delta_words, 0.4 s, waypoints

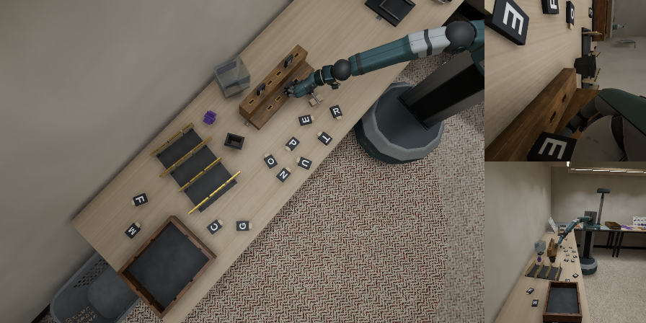R 203 1150 552, -52 71 47, -67 -1 -74, 23, tips 15 20 124, 15 71 125, 6 45 64. Base. Camera 1221, 0 98 19, 100 0 0

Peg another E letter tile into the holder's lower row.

R down 1 close 3t500501500i500500500m500500500 B500500500
